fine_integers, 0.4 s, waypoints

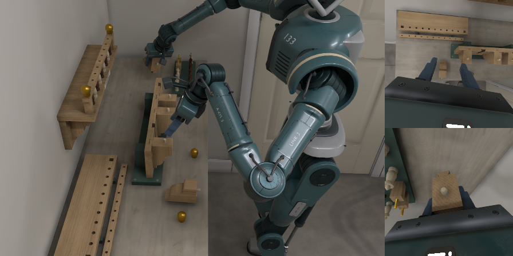R 583 -453 98, 36 -35 -86, 88 45 18, 44. L 449 229 313, 48 -8 -87, -17 -99 0, 56. Base. Camera 376 1170 1094, 1 -77 -64, -100 -3 2
58346,-45250,9825,14221,22034,-1423,4440,44913,22890,31333,29883,-2587,7823,5641,0,0,0

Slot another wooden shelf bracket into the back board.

55846,-39977,14713,18655,18217,1852,3442,44902,22895,31343,29884,-2587,7827,5641,5,-9,1
